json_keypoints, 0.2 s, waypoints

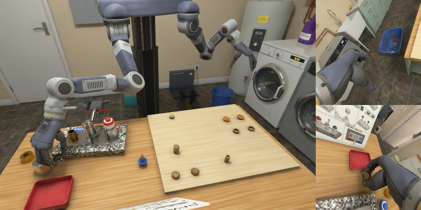R 508 -570 81, 0 1 -100, 69 -72 -1, 27, tips 15 25 124, 24 67 125, 6 67 125, -10 40 58, -21 39 53. L 348 424 169, 0 0 -100, -80 -60 0, 96, tips 15 12 123, 21 -106 124, 4 -106 125, -13 -107 122, -28 -104 102. Base. Camera 1005 -417 539, -76 34 -55, 42 91 -2
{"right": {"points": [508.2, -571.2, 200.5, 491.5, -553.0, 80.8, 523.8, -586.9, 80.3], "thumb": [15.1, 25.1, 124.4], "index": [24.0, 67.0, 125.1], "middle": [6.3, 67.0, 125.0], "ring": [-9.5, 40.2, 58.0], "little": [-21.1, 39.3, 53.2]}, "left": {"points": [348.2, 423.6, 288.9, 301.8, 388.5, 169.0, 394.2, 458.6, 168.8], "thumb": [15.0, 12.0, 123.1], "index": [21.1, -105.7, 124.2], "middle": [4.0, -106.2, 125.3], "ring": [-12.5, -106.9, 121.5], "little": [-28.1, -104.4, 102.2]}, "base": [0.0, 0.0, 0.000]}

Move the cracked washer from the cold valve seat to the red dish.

{"right": {"points": [554.5, -584.6, 192.9, 545.3, -571.2, 73.0, 564.4, -596.8, 72.9], "thumb": [16.0, 37.9, 121.4], "index": [22.9, 60.4, 123.4], "middle": [6.3, 61.1, 122.7], "ring": [-9.7, 40.5, 57.4], "little": [-21.0, 40.2, 51.9]}, "left": {"points": [348.2, 423.7, 288.7, 301.8, 388.5, 168.9, 394.2, 458.6, 168.6]}, "base": [0.0, 0.1, 0.000]}
